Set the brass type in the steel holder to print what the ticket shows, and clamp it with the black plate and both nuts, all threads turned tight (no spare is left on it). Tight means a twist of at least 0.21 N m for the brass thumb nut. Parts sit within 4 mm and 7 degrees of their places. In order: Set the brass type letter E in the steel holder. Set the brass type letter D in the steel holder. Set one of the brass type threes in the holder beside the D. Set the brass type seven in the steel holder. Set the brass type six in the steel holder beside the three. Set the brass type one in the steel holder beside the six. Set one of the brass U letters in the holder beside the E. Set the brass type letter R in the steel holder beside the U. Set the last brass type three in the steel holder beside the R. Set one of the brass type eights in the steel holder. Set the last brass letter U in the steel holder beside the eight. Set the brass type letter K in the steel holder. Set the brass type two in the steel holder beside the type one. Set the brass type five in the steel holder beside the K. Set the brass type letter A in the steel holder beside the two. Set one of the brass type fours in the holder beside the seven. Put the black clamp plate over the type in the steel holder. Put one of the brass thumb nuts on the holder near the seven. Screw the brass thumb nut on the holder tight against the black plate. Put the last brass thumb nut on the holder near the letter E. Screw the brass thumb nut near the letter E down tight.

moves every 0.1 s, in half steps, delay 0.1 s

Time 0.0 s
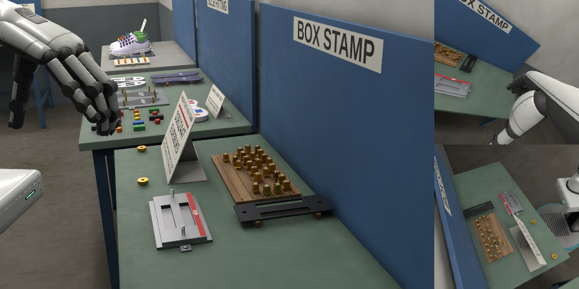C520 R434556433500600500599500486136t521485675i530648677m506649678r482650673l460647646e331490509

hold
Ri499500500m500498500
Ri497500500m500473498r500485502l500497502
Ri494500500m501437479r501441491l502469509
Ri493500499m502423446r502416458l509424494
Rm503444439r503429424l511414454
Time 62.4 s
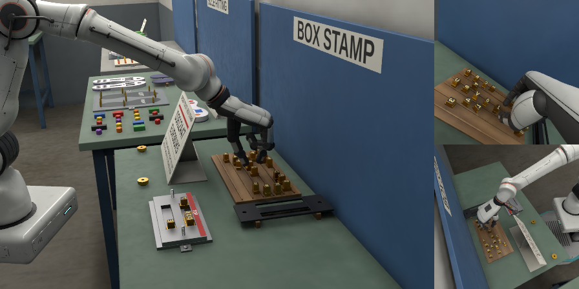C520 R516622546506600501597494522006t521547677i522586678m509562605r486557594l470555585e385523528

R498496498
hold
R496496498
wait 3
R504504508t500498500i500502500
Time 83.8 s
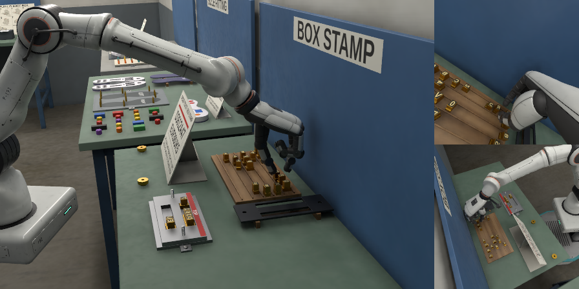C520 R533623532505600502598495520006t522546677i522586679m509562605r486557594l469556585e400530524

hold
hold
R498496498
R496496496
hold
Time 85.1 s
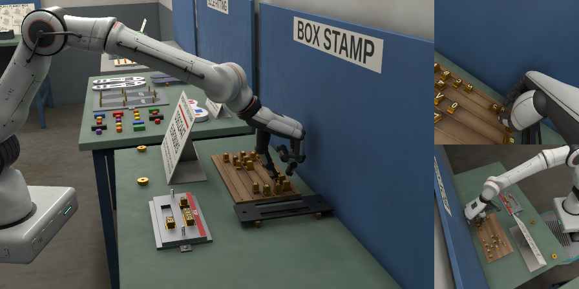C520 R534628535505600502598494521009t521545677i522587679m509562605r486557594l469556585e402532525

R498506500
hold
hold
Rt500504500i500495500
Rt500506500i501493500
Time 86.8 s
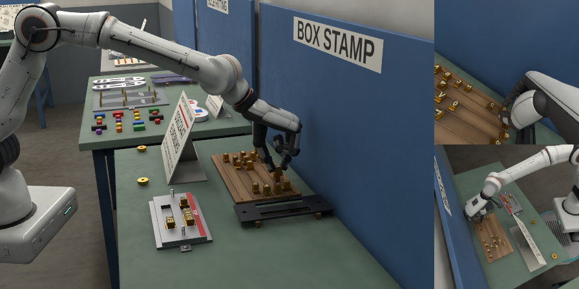C520 R529621531504600501598496521002t522548677i522581679m509562596r486557586l470557577e394527524

R416494443498502510500
R412496441498502510500i501495498r499501499
R412498441498500510500
R412498441498500510500
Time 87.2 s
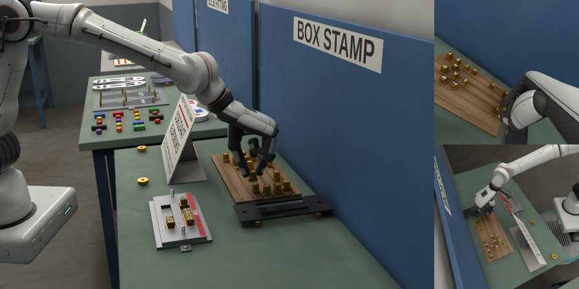C520 R511620519499600499598501520002t522548677i523581678m509562594r486559584l470558576e381521522

R412498441498500512500
R414496443498500512500
R412496443498500512500
R412498443498500512500
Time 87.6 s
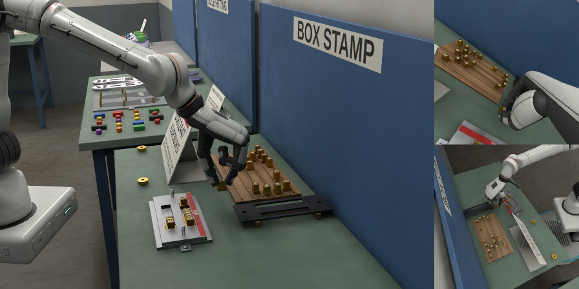C520 R492619506493600498598507520002t522548677i523581678m509562594r486559584l469558576e369518521

R414500443498502512500
R416504443498502510500
R424510450498500510500
R441512460
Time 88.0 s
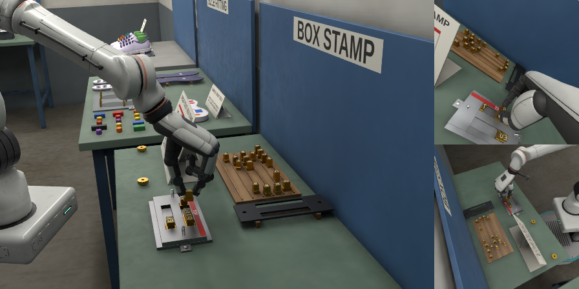C520 R475619496488599497598512518002t522548677i523581678m509562594r486559584l469558576e362516522

R463510475498500508500
R482506489
R494502498
hold
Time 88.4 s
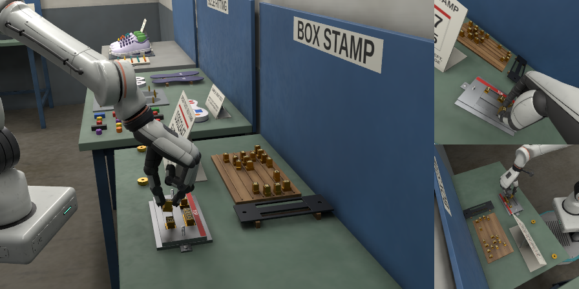C520 R466622490484599496597516518002t522548677i523581678m509562594r486559584l469558576e359516523

R500498500
hold
hold
hold
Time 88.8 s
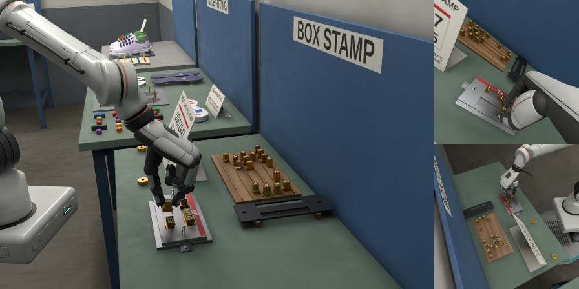C520 R466622490484599496597517518002t522548677i523581678m509562594r486559584l469558576e359516523

hold
hold
R500500500
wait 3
R500504498502500500500
R500512496504500498500
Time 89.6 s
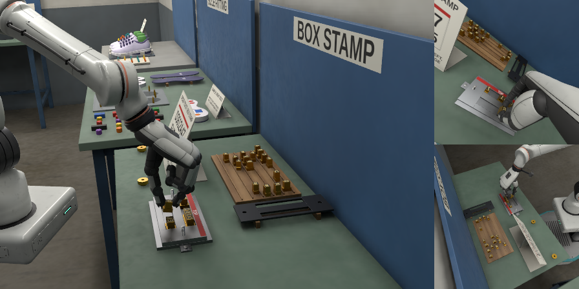C520 R467622490484599496597517518002t522548677i523581678m509562594r486559584l469558576e360516522

R500518496
R498520500
R500518500
R500512500
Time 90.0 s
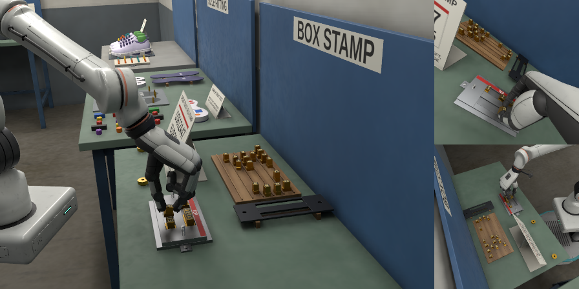C520 R467626489484599498597516519002t522548677i523581678m509562594r486559584l469558576e362516521

R500506500
R500502502502500496500
R496500500504500486500
R490498498505500476500
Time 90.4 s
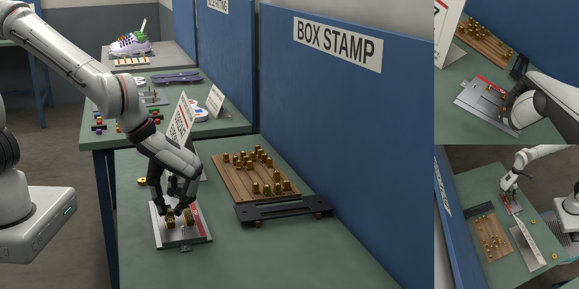C520 R467628489486599499597514519002t522548677i523581678m509562594r486559584l469558576e361516522

R486500498505500472500
R486502498505502474500
R492504496505502484500
R496506496
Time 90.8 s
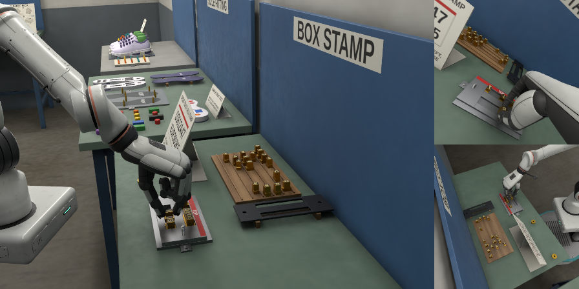C520 R466628489505600502598495518003t522548677i523581678m509562594r486559584l469558576e355516524

R498506494
R500506496
R500504498
hold
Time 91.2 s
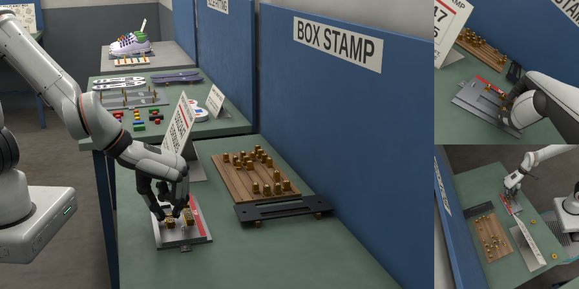C520 R466630488506600503598494518003t522548677i523581678m509562594r486559584l469558576e356516523

hold
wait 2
Rt500503499i500498499
R498502500t500499500i500499500
Ri500501500
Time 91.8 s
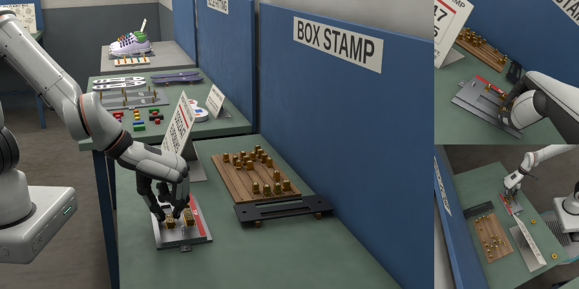C520 R466630488506600503598494518003t522548677i523582678m509562594r486559584l469558576e356516523

R498498500t500498500i500501500
R500488500t500497500i500502499
R500478502500498500500t500496500i499503500
R506466514500490500500i499504500
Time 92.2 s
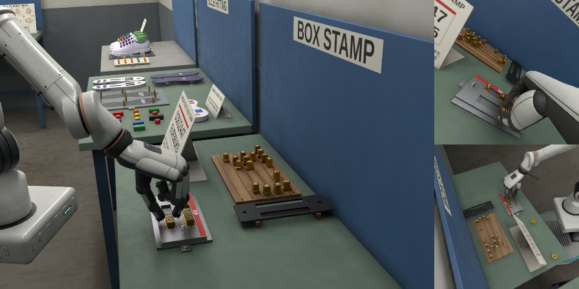C520 R466628488506600503598494519007t522545677i523584678m509562594r486559584l469558576e355516524

R515464534500480500500t500501500i499502500m500499504r500500503l500499502
R528474567498464500500t500503500i500501500m500499507
R541486597498448500500m500500507l500499502
R548496614500438500500m500501507r500500503l500500502
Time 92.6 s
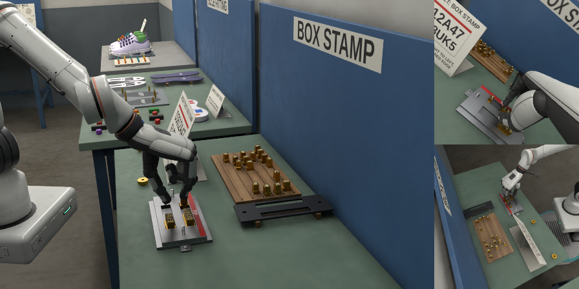C520 R472622502505600503590495544006t522546677i522586678m509561600r486559587l469557578e358516523

R550498620500434500500m500500503l500500502
R550496622502432500500m500500503r500500503l501500502
R550496622504432500500r500500503l501500502
R552498622504434500500r500500503l501500502
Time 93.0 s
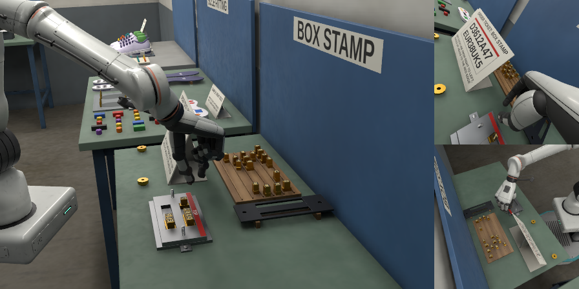C520 R482621528502600503557496582006t522547677i522586678m509562605r486559590l469557581e374519520

R554498624504432500500l500500502
R550496622504434500500r500499502l500500502
R550498620504436498500l500499502
R550502618504436498500
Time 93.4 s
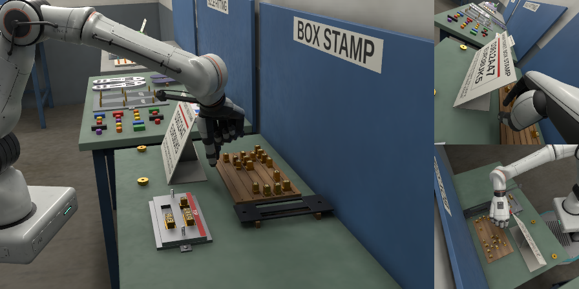C520 R494621555500600504510496599006t522547677i522586678m509562605r486558593l469557583e397529524

R547508608504440500500r500499501l501499501
R533508583504454500500l501499501
R520504553504472500500
R509498524504488498500
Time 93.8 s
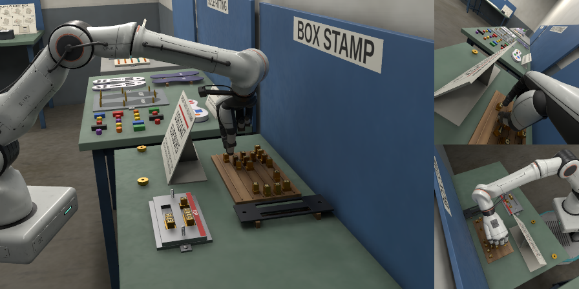C520 R501622573498600505475495597006t522547677i522586678m509562605r486557594l470555585e415543532

hold
R498498500502500500500
hold
R500500498
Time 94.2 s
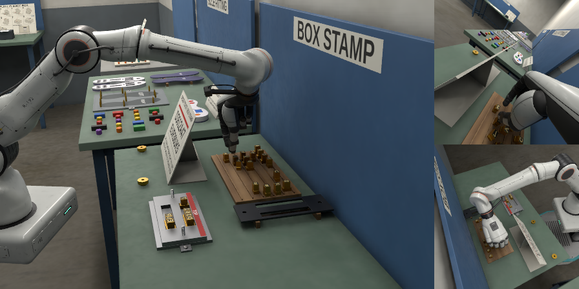C520 R502622575498600506473494596006t522547677i522586678m509562605r486557594l470555585e416544532

hold
R498498498
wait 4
R498496498
hold
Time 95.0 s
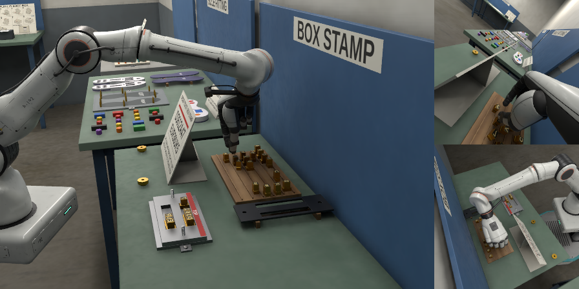C520 R502622575498600506473494596006t522547677i522586678m509562605r486557594l470555585e416544532

hold
hold
R488504502t499498500i499502500
R478512505500500498500
R480518505
